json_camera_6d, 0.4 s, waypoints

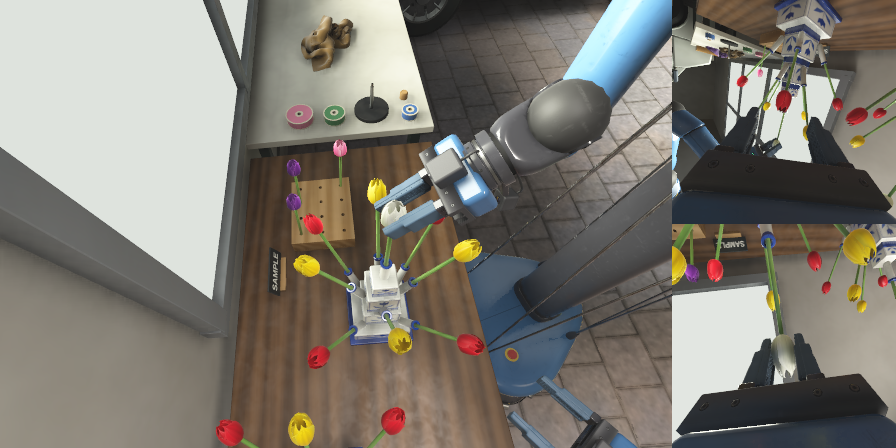R 74 -8 452, -77 47 43, 24 84 -50, 30. L 314 284 533, -63 -57 53, -75 61 -24, 67. Base. Camera 1618, -7 -48 -87
{"right": {"position": [0.074, -0.008, 0.452], "rotation": [0.597, 0.277, 0.753, 0.236, 0.836, -0.495], "gripper": 0.030}, "left": {"position": [0.314, 0.284, 0.533], "rotation": [0.193, 0.550, 0.812, -0.753, 0.614, -0.237], "gripper": 0.067}, "base": [0.000, 0.000, 0.000]}

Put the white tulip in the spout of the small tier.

{"right": {"position": [0.074, -0.008, 0.459], "rotation": [0.598, 0.287, 0.748, 0.235, 0.830, -0.506], "gripper": 0.028}, "left": {"position": [0.314, 0.284, 0.533], "rotation": [0.193, 0.551, 0.812, -0.753, 0.614, -0.237], "gripper": 0.067}, "base": [0.000, 0.000, 0.000]}
